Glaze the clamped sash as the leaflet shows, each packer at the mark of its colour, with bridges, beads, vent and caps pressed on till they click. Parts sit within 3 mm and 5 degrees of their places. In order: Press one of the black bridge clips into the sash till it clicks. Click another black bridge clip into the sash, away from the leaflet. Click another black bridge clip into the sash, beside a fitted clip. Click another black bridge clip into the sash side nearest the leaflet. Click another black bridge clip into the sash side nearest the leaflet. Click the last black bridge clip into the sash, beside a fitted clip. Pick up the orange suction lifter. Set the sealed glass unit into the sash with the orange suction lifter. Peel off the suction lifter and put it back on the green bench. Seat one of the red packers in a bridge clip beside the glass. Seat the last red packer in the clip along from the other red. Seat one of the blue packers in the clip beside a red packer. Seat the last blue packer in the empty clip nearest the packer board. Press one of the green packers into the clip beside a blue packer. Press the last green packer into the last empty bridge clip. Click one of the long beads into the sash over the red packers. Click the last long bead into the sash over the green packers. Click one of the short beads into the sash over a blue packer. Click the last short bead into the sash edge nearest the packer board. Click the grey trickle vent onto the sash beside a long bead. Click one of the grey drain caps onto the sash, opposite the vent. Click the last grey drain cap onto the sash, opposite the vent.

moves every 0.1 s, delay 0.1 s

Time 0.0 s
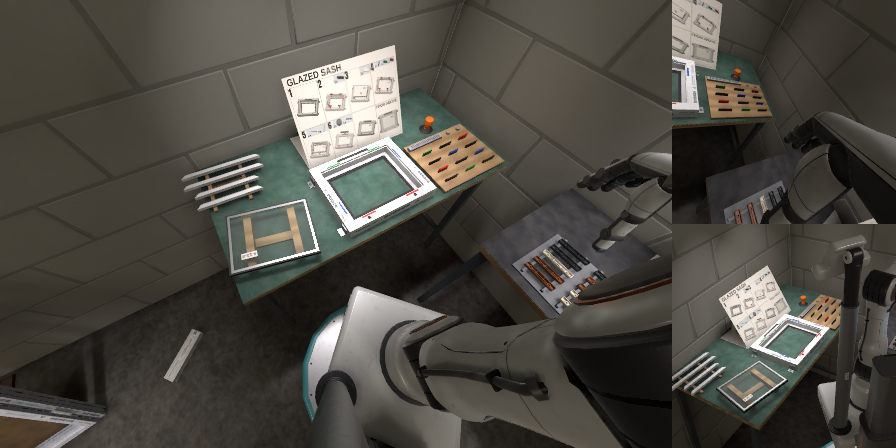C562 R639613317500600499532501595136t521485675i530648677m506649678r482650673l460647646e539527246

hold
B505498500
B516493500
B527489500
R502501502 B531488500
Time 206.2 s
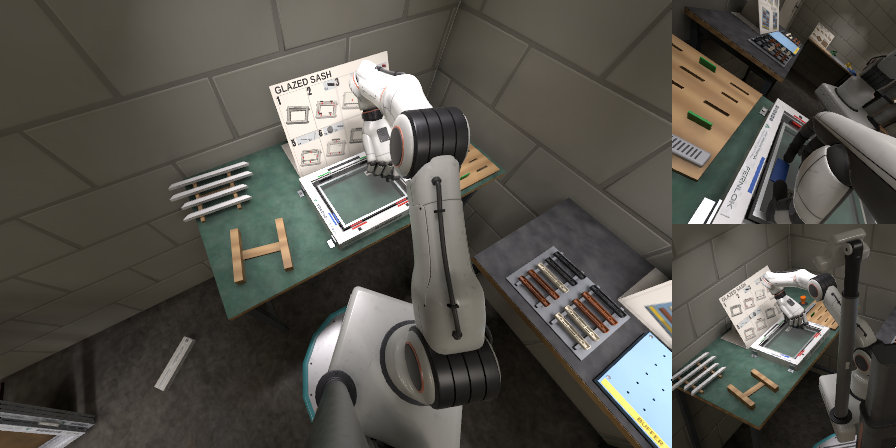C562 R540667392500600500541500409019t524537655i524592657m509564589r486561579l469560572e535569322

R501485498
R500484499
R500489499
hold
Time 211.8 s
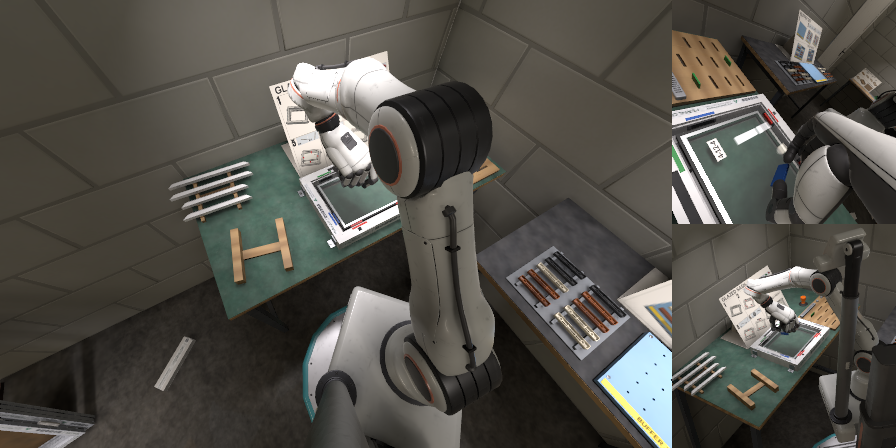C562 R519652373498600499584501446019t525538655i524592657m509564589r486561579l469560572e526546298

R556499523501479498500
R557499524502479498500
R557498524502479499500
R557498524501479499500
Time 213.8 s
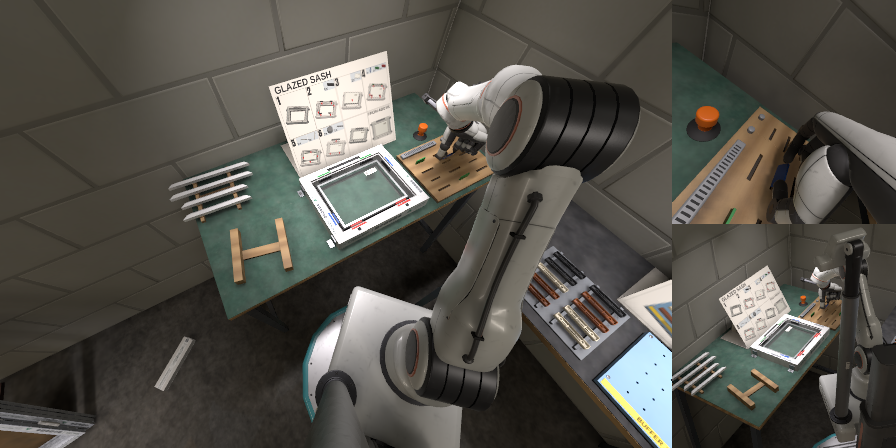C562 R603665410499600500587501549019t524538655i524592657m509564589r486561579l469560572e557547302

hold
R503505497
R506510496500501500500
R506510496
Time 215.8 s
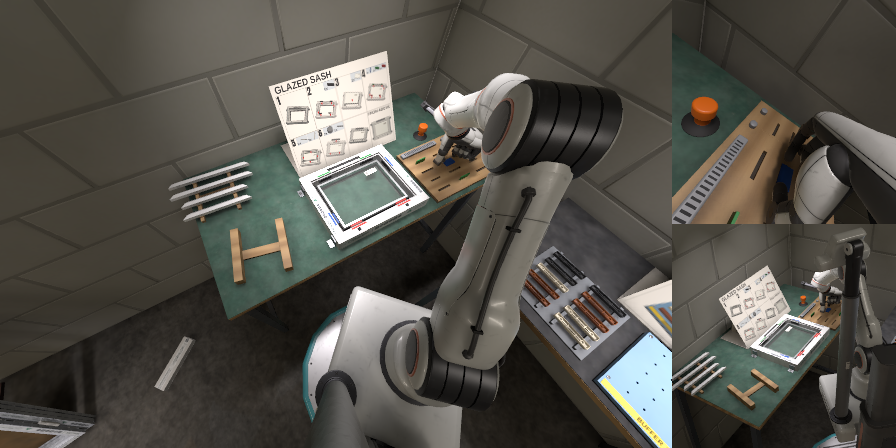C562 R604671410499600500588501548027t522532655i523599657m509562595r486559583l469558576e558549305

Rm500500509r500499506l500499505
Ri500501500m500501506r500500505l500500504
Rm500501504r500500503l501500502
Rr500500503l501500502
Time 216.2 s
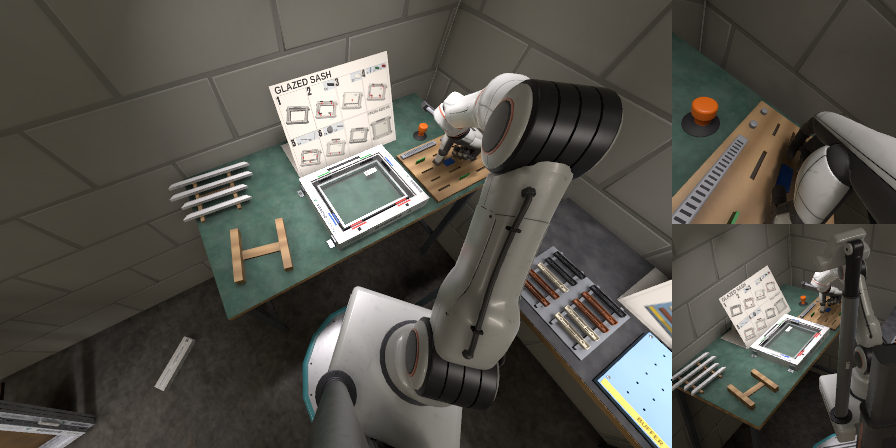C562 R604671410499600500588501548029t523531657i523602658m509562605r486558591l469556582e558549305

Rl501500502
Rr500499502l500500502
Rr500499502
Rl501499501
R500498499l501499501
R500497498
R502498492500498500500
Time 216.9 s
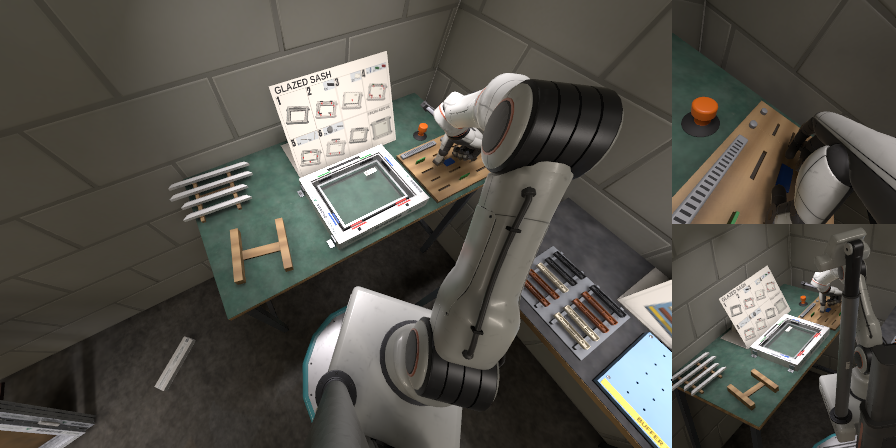C562 R604671410499600500588501548029t523531657i523602658m509562605r486557594l470555585e558549305

R505501487500497500500
R504504490501498500500
R501506497
R500505499
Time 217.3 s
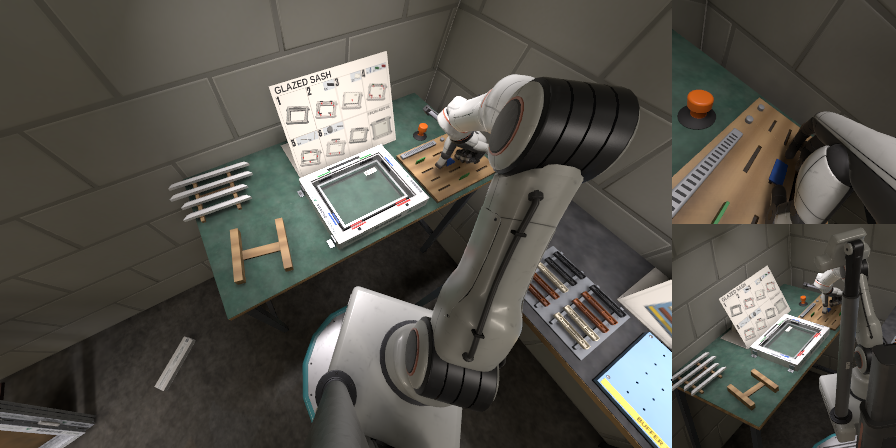C562 R605672407499600500586500551029t523531657i523602658m509562605r486557594l470555585e559548303

hold
R500501499
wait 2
R500500499
hold
Rt500500499
Rt500502498i500498499
Rt501508498i501492499
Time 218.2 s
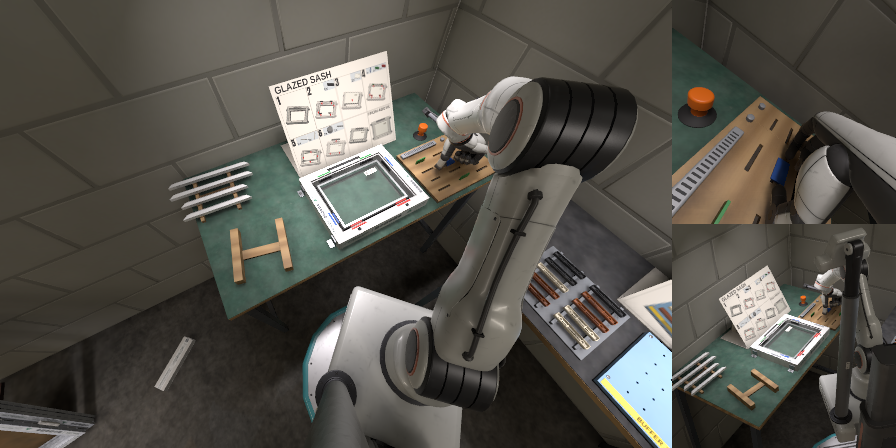C562 R605673407500600500586500551028t523532656i523601658m509562605r486557594l470555585e559548303

Rt502511499i502489499
Ri501490499
Rt501508500
Rt500499499i500498499
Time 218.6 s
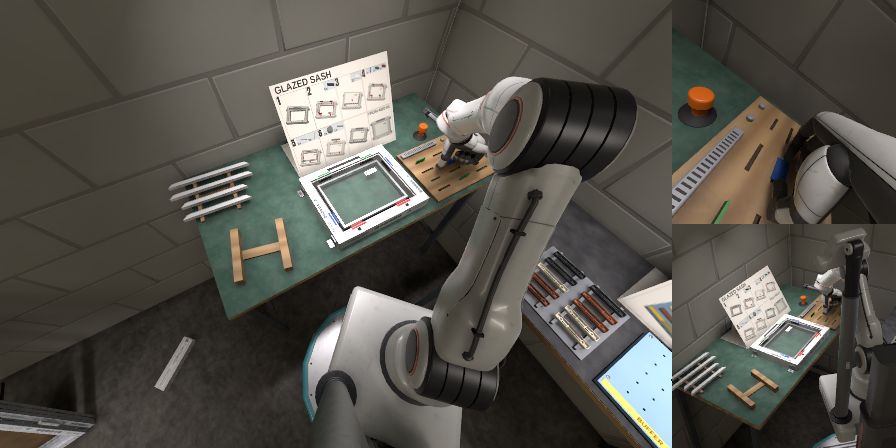C562 R605673407500600500586500551017t524539656i524594657m509562605r486557594l470555585e559548303

R500500499t500501498i501496498m500500497r500501496l500501497
Ri501495497m500499495r500500496l501500496
R500500499t500505498i501494498r500500496l501501496
Rm500500495r500500496l501501496
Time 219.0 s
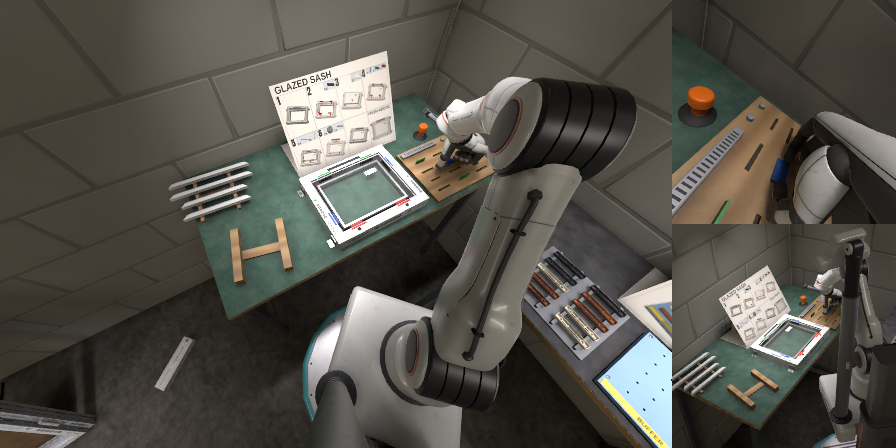C562 R605673407500600500586500551018t524537655i524592656m509561601r486557590l470556581e559548303

R500500499m500500495r500500496
Rr500501496l500501497
Rm500500496r500501496l500501497
Rm500500496r500501496l500501497
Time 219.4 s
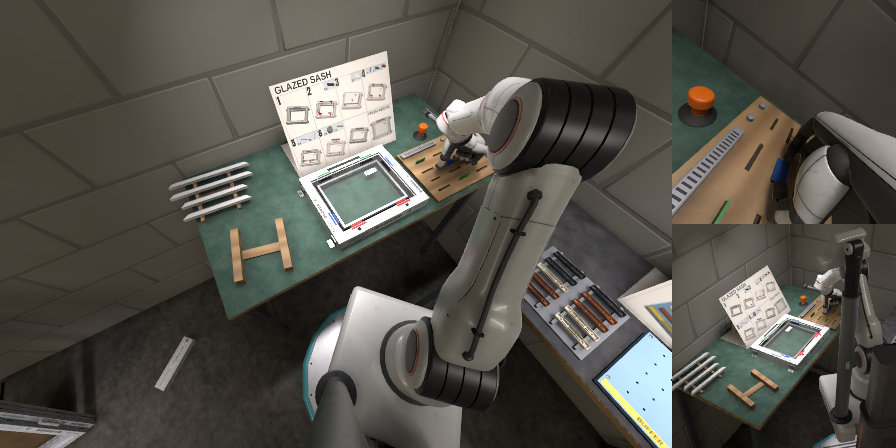C562 R605673407500600500586500551018t524537655i524592656m509561595r486558585l470558577e559548303

R500501499
Rm500501497r500501497l500501497
R500500499
Rm500502498r499502498l500501498
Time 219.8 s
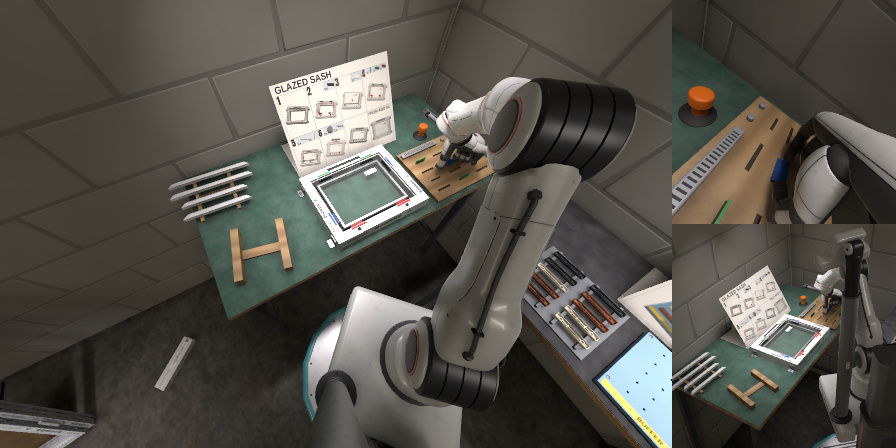C562 R605673407500600500586500551018t524538655i524592656m509562591r486559581l469559573e559548303

hold
hold
Rm500501499r500502499
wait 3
R500496499
R500492499
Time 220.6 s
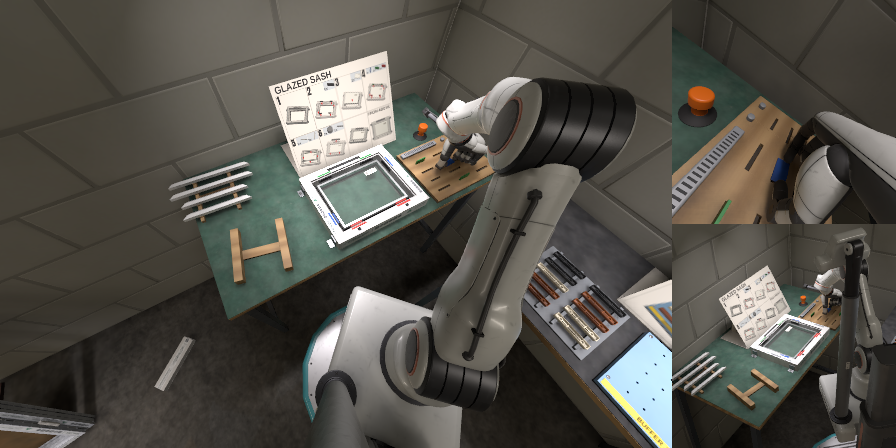C562 R605673407499600500586500551019t524537655i524592657m509564589r486561580l469559572e559548303

R500489499
R500486499
R500476499
R497466498500501500500
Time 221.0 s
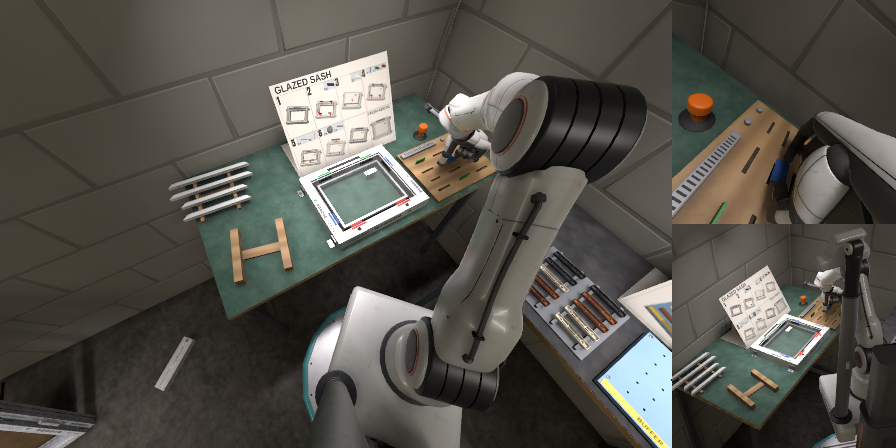C562 R605666407500600500586500551019t524537655i524592657m509564589r486561580l469559572e558545300

R482465491499506500500
R466472483499512500500
R452484476499517500500
R446495472499520501500
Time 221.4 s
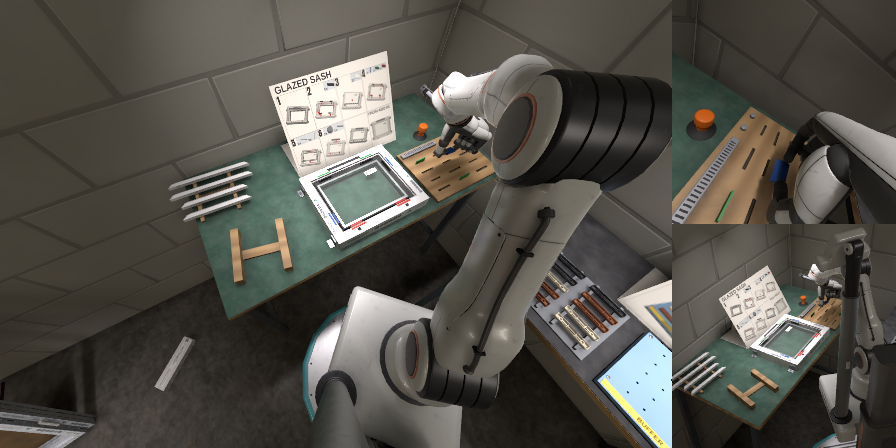C562 R592654401500600501593500536019t524537655i524592657m509564589r486561580l469559572e551540293

R443500472499521501500
R442501472498521500500
R442501471498521501500
R443501471498520501500
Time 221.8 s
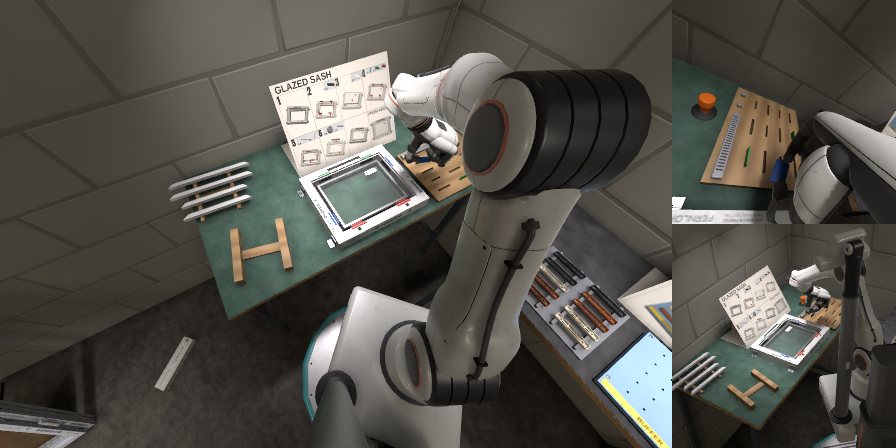C562 R567654389501600502600499504019t524537655i524592657m509564589r486561580l469559572e542539291

R444500471498520501500
R442501471498521502500
R442501471498521502500
R443501472498521502500
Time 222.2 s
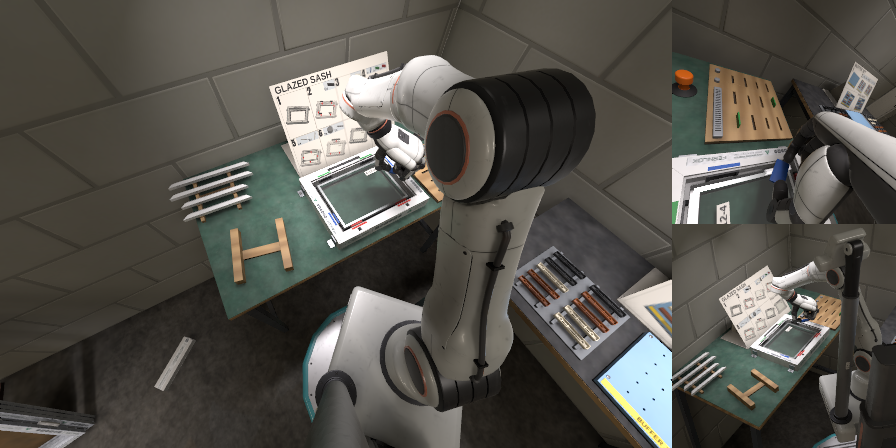C562 R542654377501600502596499473019t524537655i524592657m509564589r486561580l469559572e533540292

R443501471498521502500
R444500471498520502500
R444500471498520502500
R445500472498521501500
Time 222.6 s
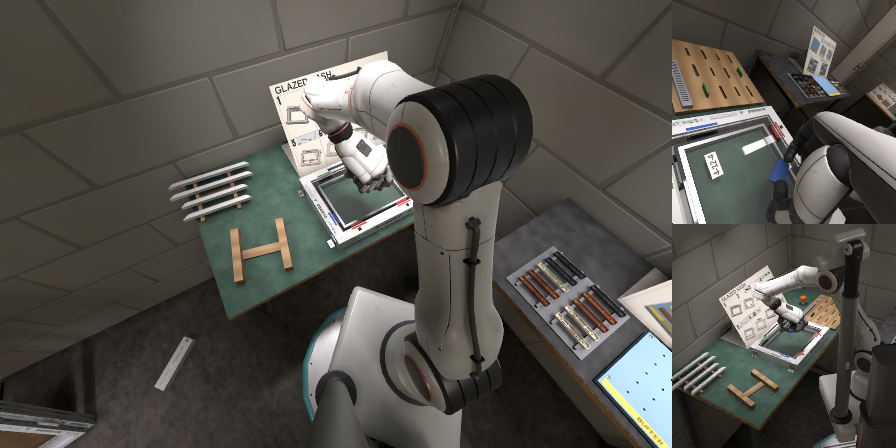C562 R517654365501600501583500445019t524537655i524592657m509564589r486561580l469559572e525543294

R444501471498521501500
R444501472499520502500
R445502472499520502500
R450504474499519502500
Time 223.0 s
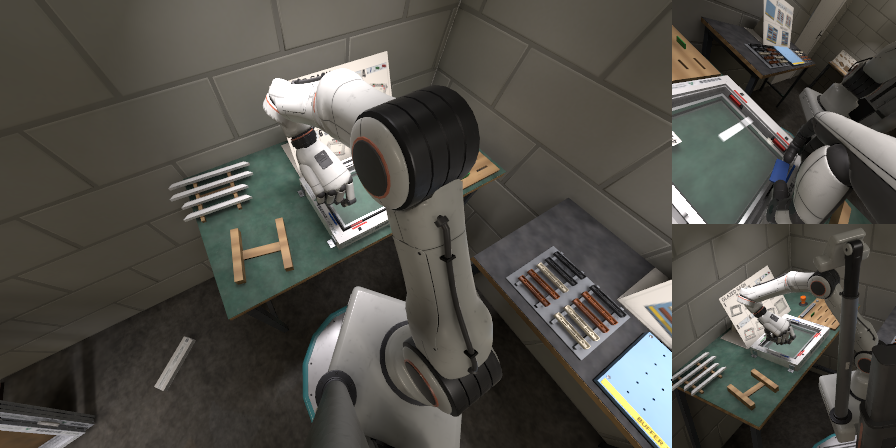C562 R493654353502600500562499422019t524537655i524592657m509564589r486561580l469559572e516547295

R463509481499514502500
R476512487498509503500
R490510494495505509500
R500506499492502516500
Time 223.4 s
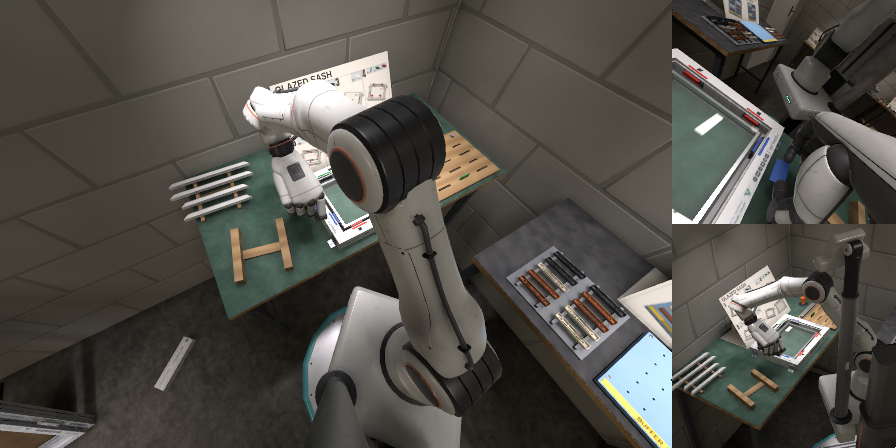C562 R481659347498600497549499413019t524537655i524592657m509564589r486561580l469559572e513550297

R507504503488500523500
R507506503485500527500
R507508503485500528500
R506508503486500526500
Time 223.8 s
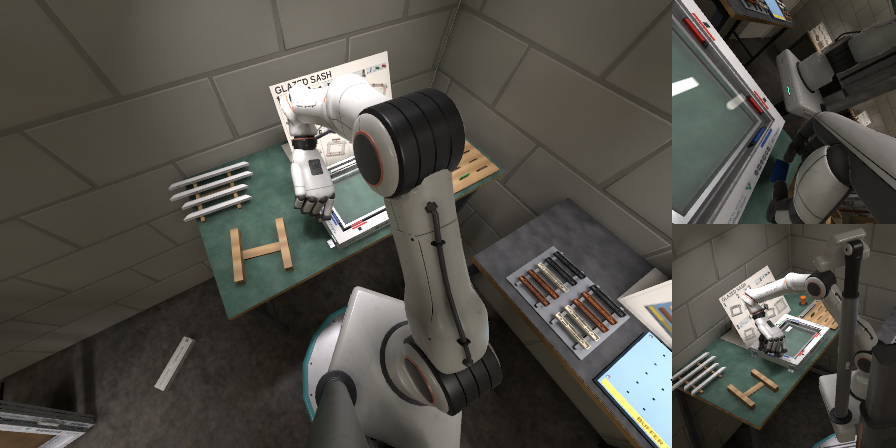C562 R481661347461589477549499413019t524537655i524592657m509564589r486561580l469559572e521552304

R505506502488500521500t502506498i501495499
R503505501492500515500
R504503501496500507500
R506502501
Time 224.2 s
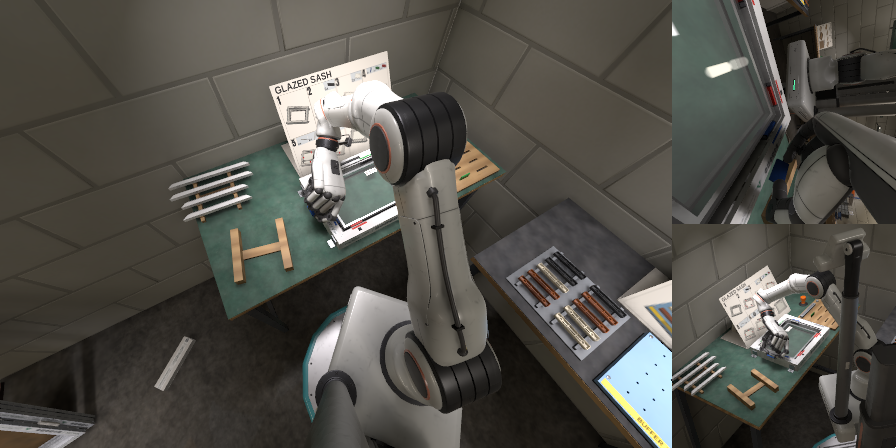C562 R481662348442574466549499413019t525538655i525592657m509564589r486561580l469559572e525558311

R507501502502500498500
R507499502504500496500
R505497501506500489500
R502497500510500482500
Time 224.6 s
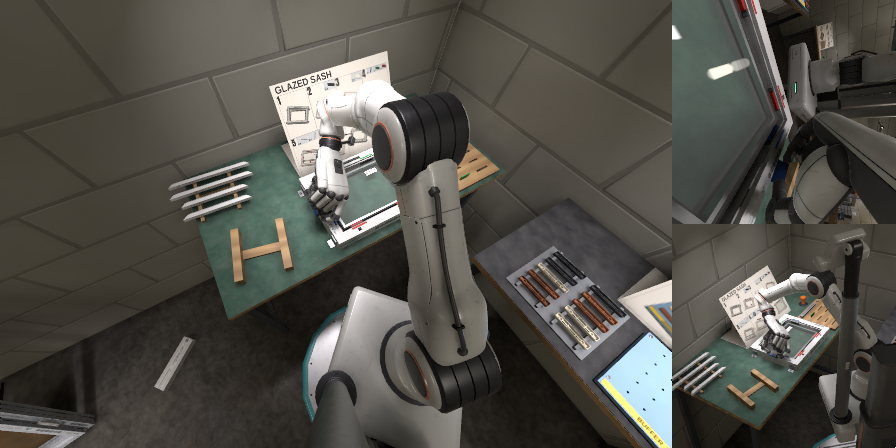C562 R484663349448580470549499413019t525538655i525592657m509564589r486561580l469559572e525556310

R500496499513500479500
R500496498513500477500
R499497498514500476500
R498498498514500476500
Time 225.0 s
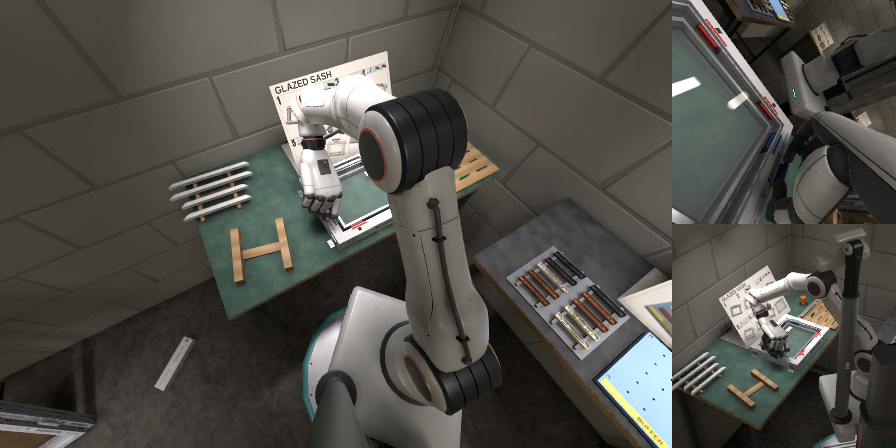C562 R485663350479597488549500413019t525538655i525592658m509564589r486561580l469559572e519551302

R499498497512500479500
R499498498509500483500
R500499499507500487500
R500500499506500490500
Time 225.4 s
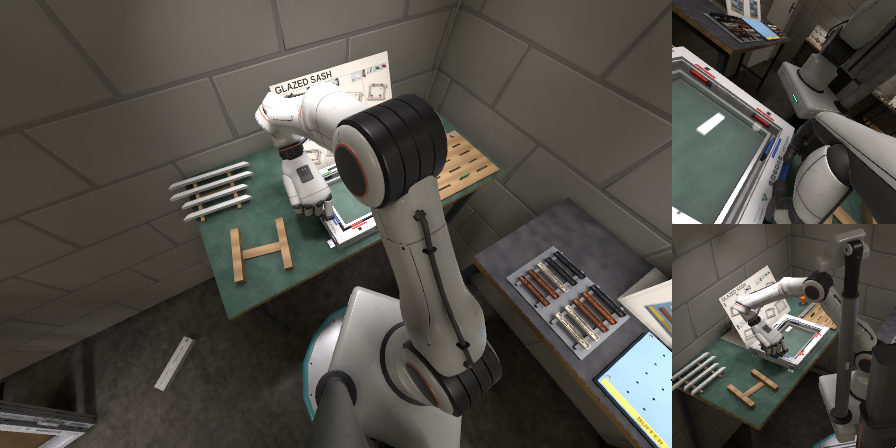C562 R486663351506600503549500413019t525538655i525592658m509564589r486561580l469559572e513551298

Rt499505498i500495497
R501499499
R499496498499500501500
R497493497498500503500
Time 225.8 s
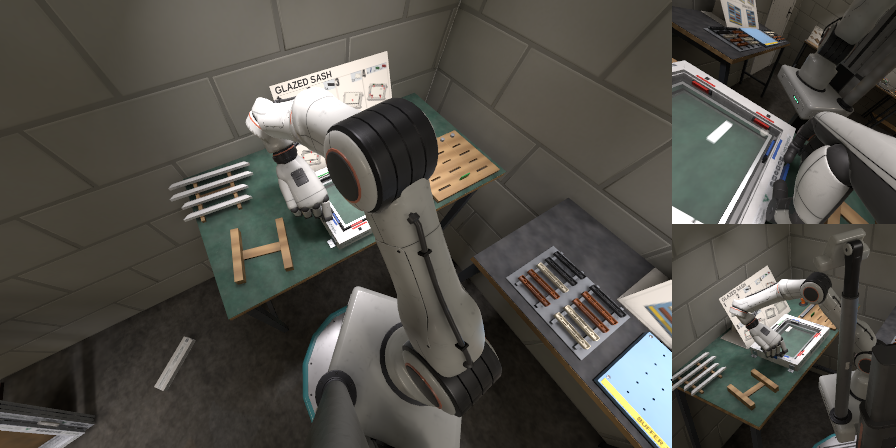C562 R486662351510599505550500413019t524538655i524592657m509564589r486561580l469559572e511551297

R498488497496500507500
R500485499495500509500
R501489500
hold
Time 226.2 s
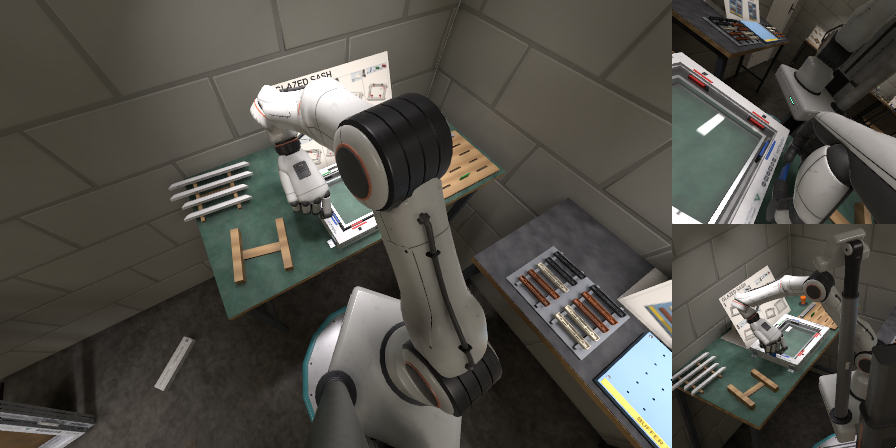C562 R485657350500600500549500413019t524538655i524592657m509564589r486561580l469559572e514549297

R500500499500500500500
hold
R502498500500499500500t500506498i501494498
R507493503501492501500t500508497i501492497
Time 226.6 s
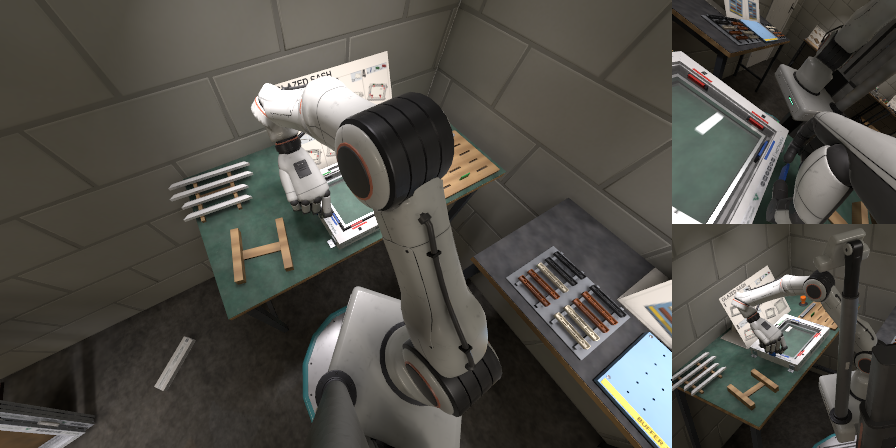C562 R485657350500600500550500413019t524538655i524592657m509564589r486561580l469559572e515549297

R512489507502484502500
R517490511504476504500t501509498
R521494515504469505500
R523496517504466506500t501509497i502491497
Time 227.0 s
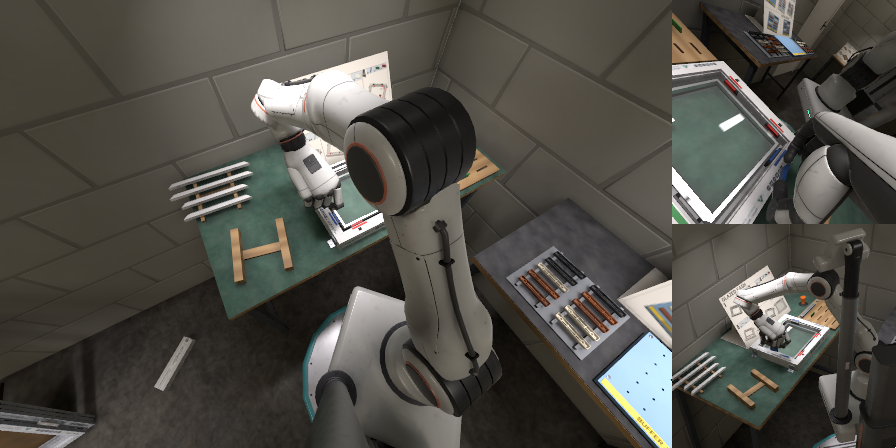C562 R492654356493600503576507436019t524538655i524592657m509564589r486561580l469559572e518544291

R524497519503465506500
R525496519503465506500
R524496519502465506500
R524496520501465507500
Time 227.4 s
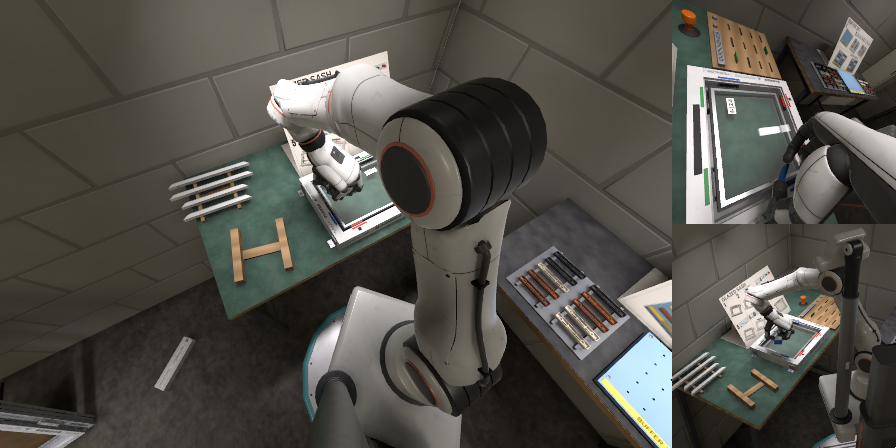C562 R501653364481598498597518484019t524538655i525592657m509564589r486561580l469559572e526537283

R523497520500466507500
R523496520500466506500
R523496521499466505500
R522497521499466504500
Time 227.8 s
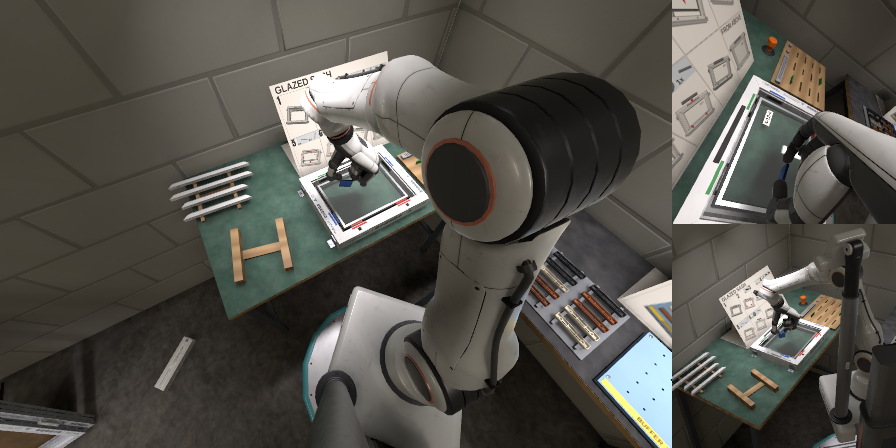C562 R510652373475596484590529534019t524538655i525592657m509564589r486561580l469559572e533534280

R522498521499465502500
R521498520500465501500
R520498520501465500500
R520499519502465498500
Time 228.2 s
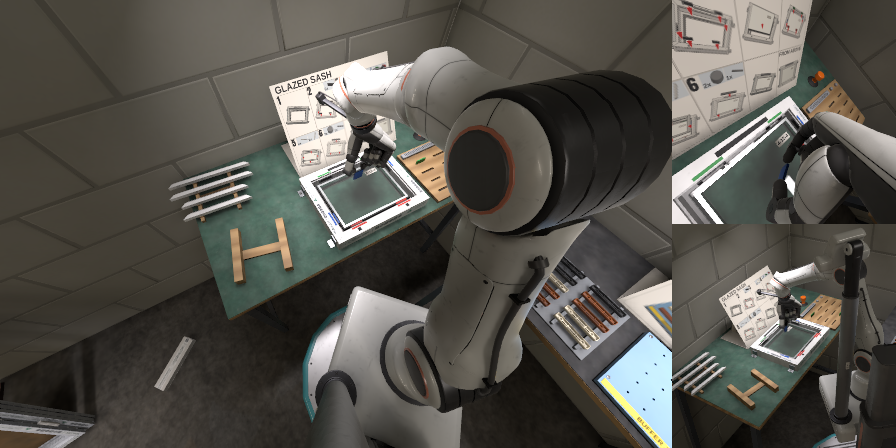C562 R520651381486594470559533574019t524538655i525592657m509564589r486561580l469559572e537534281

R520499519504465497500
R519500518507465497500
R519501515509466498500
R517501512510470499500
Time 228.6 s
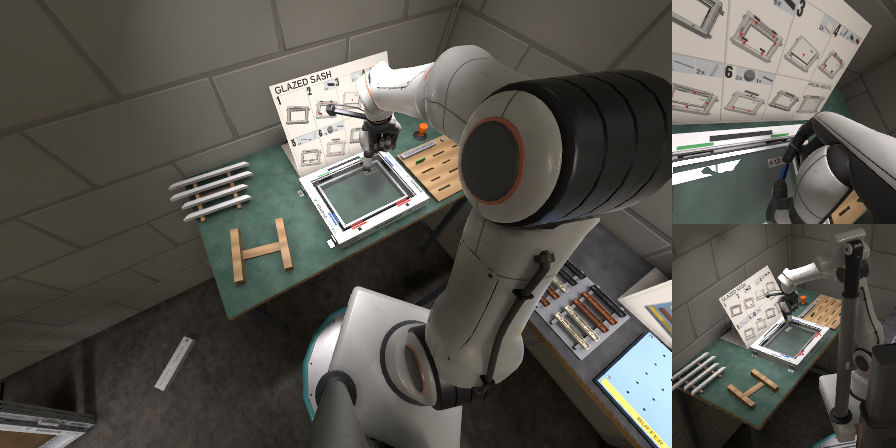C562 R529652389506596474513525596019t524538655i525592657m509564589r486561580l469559572e540534281

R515501510511475500500
R513502508511479501500
R512502506509484502500
R510502505507488502500
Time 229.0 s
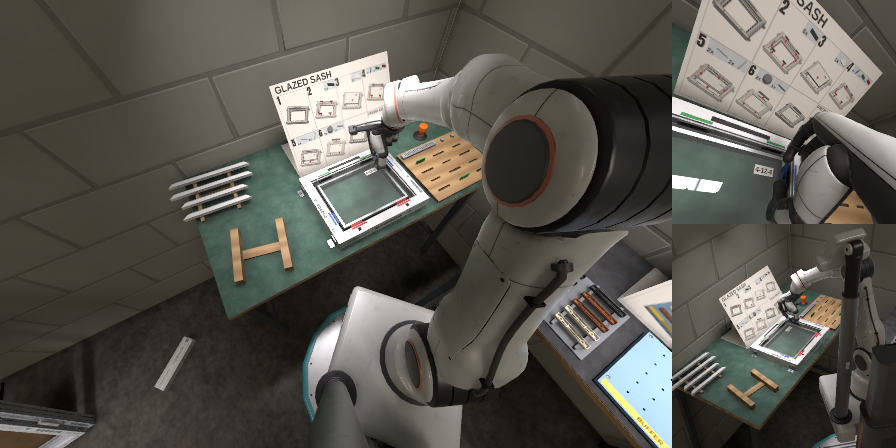C562 R535653394512599490480512597019t524538655i525592657m509564589r486561580l469559572e544533279

R508502504506489502500
R507502503506489502500
R508502503506490503500
R508504503506490503500
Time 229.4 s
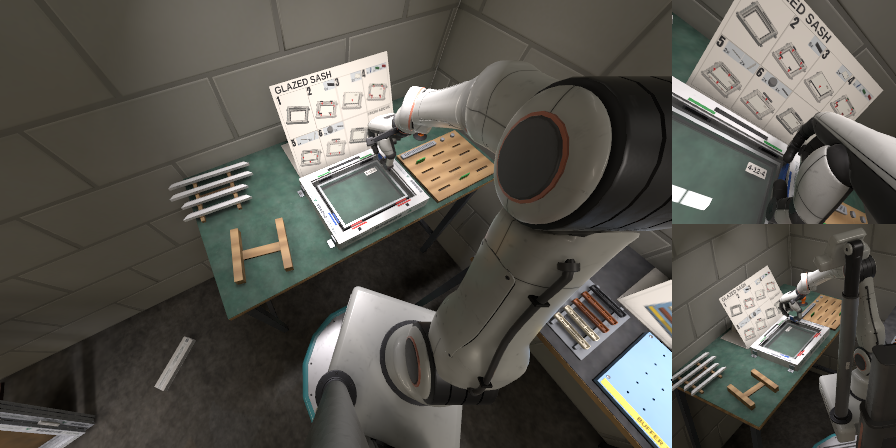C562 R538655397510599500463503593019t524538655i525592657m509564589r486561580l469559572e546533280

R507510504506490503500
R507515503505491503500
R506514502504493502500
R503506501
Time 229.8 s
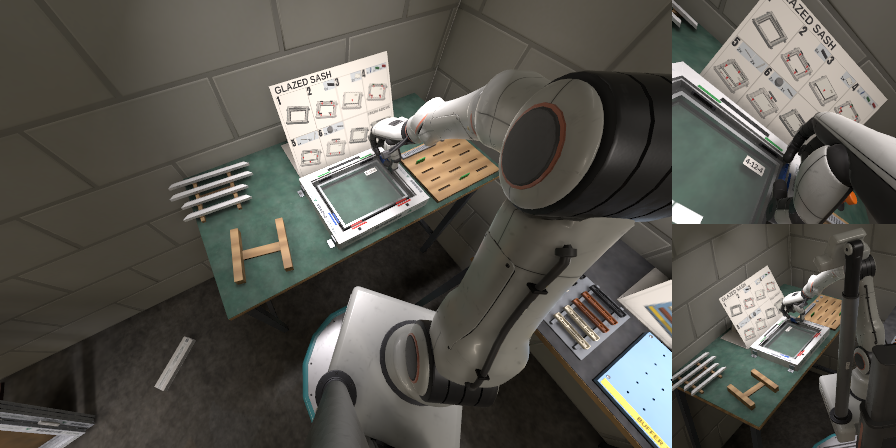C562 R540660399507599509451496587019t524538655i525592657m509564589r486561580l469559572e549535283

hold
hold
hold
R501501501496499499500
R502503504492498497500
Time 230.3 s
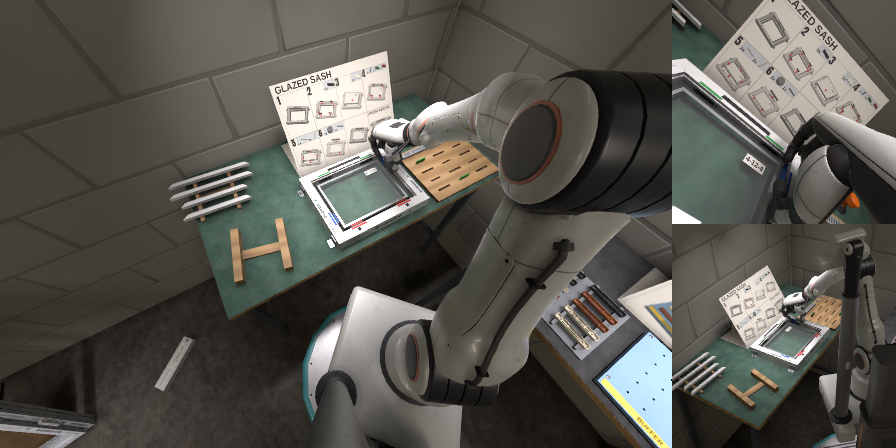C562 R541661399507599509451496587019t524538655i525592657m509564589r486561580l469559572e549535285

R503504505491499496500
R504504504493500496500
R504503503
R503501502
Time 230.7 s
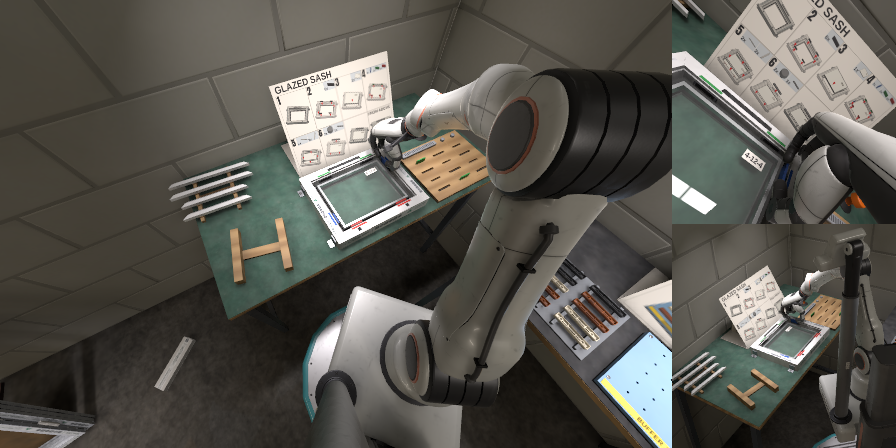C562 R542663401512599497449509586019t524538655i525592657m509564589r486561580l469559572e549538290

R502500501501500500500
R501499501502500500500
hold
hold
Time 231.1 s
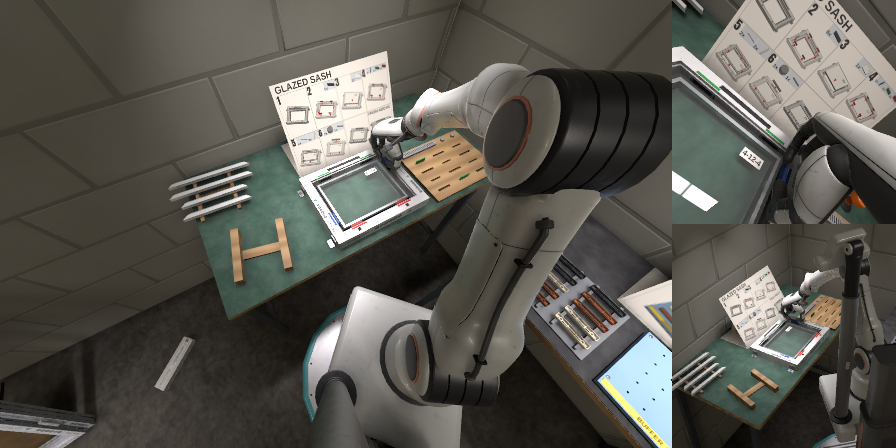C562 R543663402512599498449508586019t525537655i525592657m509564589r486561580l469559572e549538291

R500500499503500500500
R500501497506500500500
R500502497506500500500
R501502498504500502500
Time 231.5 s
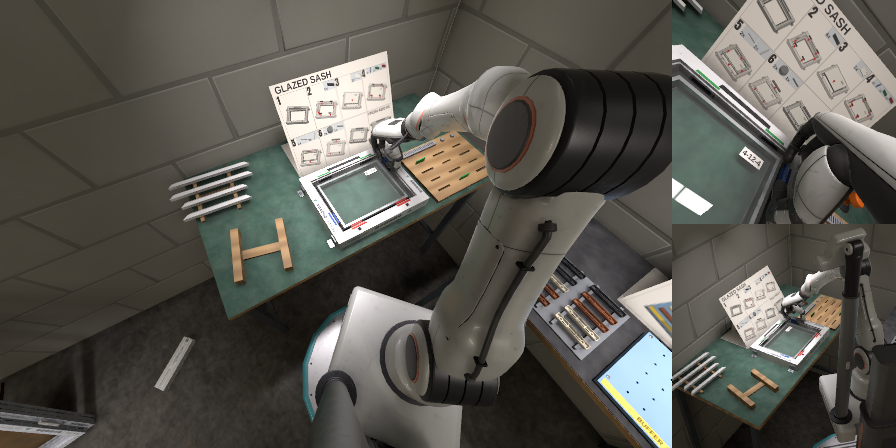C562 R543664401512599504450503586019t524537655i525591657m509564589r486561580l469559572e549537289

R503502499501500506500
R504502500498500509500
R504502500496500511500
R504502500495500510500t500507498i500494497
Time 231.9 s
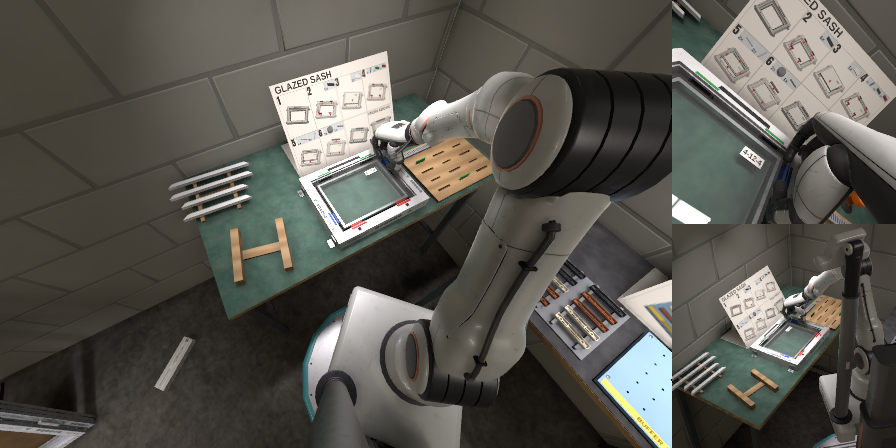C562 R543665401503600503449498586019t525537655i525591657m509564589r486561580l469559572e552539291

R502501500496500506500t500502499i500498499
Rt500499500i500501500
Rt500498500
Rt500498500i500503500
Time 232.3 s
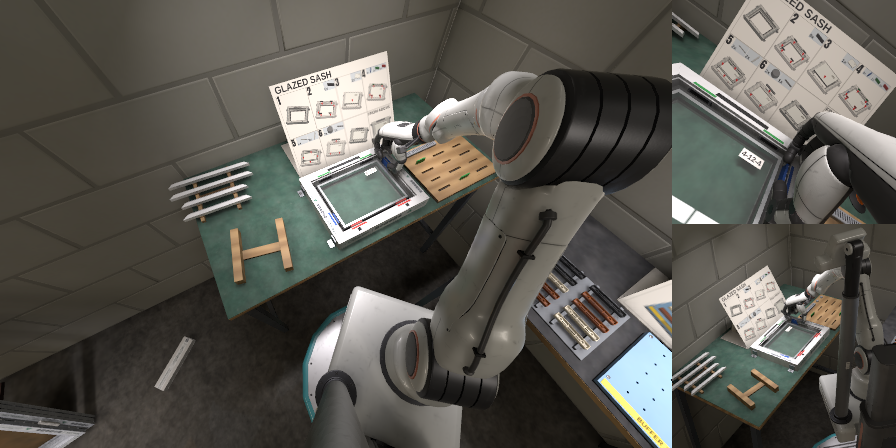C562 R544666401495600499450498586020t524537655i525592657m509564589r486561580l469559572e554540294

Rt500497500i500503500
Rt499495500i499507500m500499502r500499502l500499502
Rt499498500m500499508r500500505l500500504
Rt499500500m500499508r500499506l500499505
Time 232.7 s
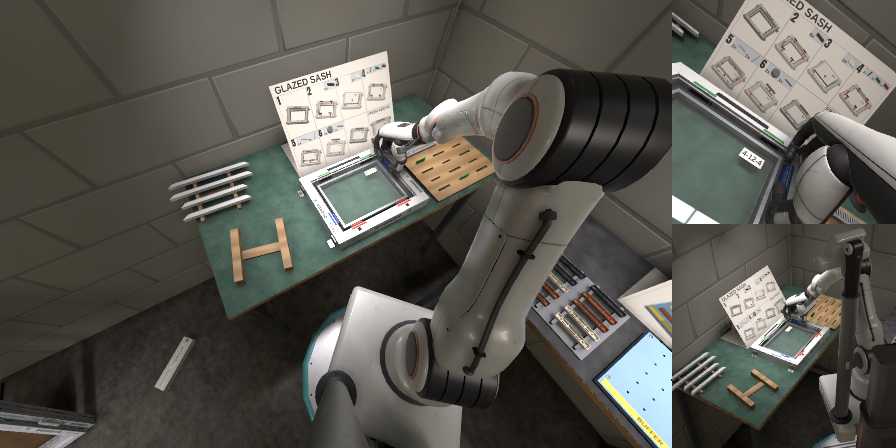C562 R544666401495600499450498586026t524532655i524597657m509564590r486561581l469559573e554540293

Rt500502500i500500499m500500509r500495506l501497508
R501497499t500500499i500501499m500499508r500496506
R501489499t496495506i498505505m500499507r500498506l501499503
R500481499i498506506r500501505l501500503
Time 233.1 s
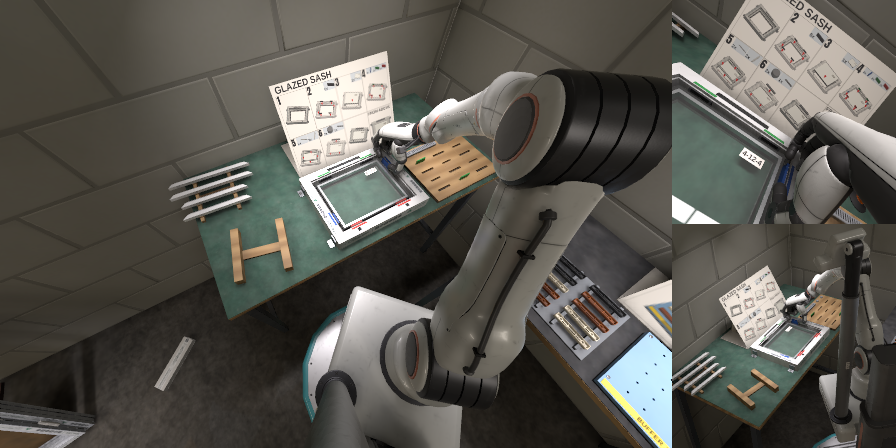C562 R544665401495600499450499586026t524533655i524600656m509562602r486557589l469556582e553540293

R500485499r500500503
Rt499500501r500500502
Rt500500501
hold
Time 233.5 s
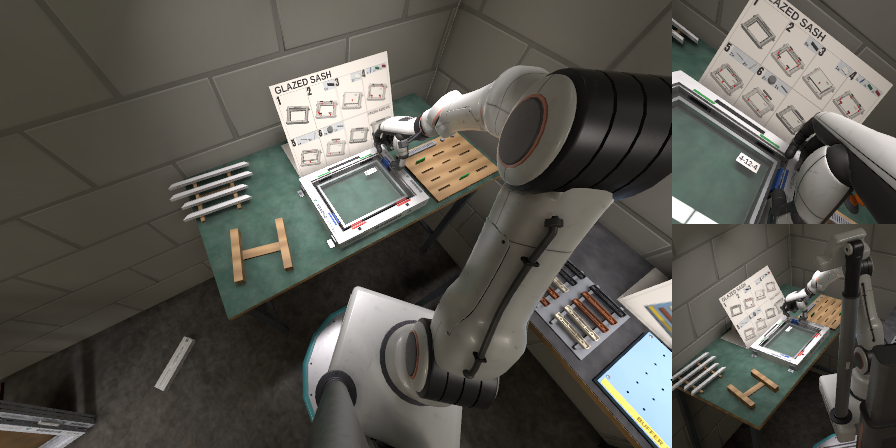C562 R544661401495600499450498586033t520529661i522605662m509562605r486557593l470556584e553539291

R502497496500500499500t502498504i500501504
R508491482498501492500t502495510i500502510
R514485468495501485500t501495510m500500501
R512490473496501487500t500494507i500503506
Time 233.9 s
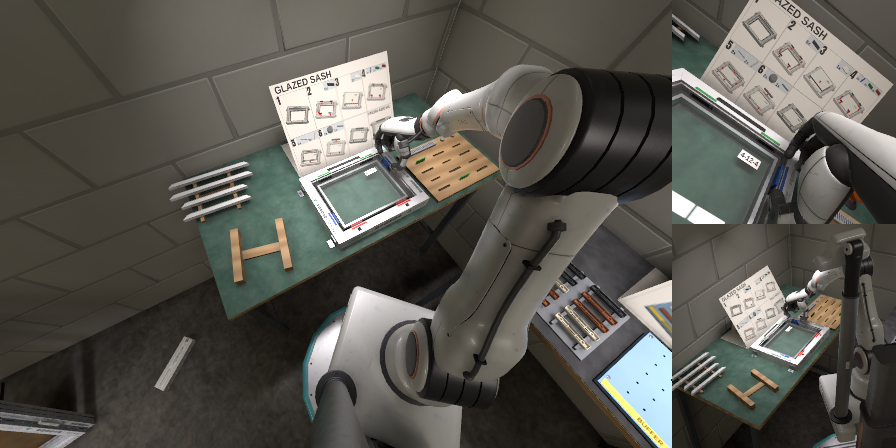C562 R546659396503600497450504587038t521525668i522608670m509562605r486557594l470556584e551535283

R506502489t500498502
R502510498
R501510500
R500508499t500501500
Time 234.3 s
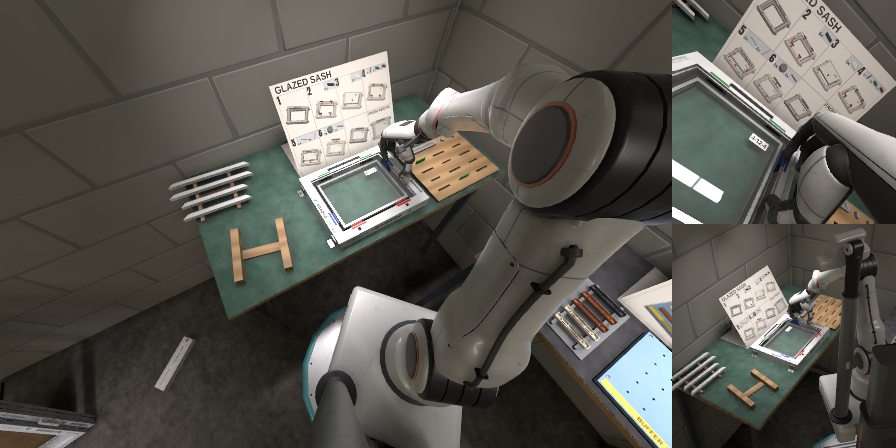C562 R549660392511599494452510587042t521522673i522610673m509562606r486557594l470556584e551535283

R500507498i499501500
R500506498
R501505499
R501503499
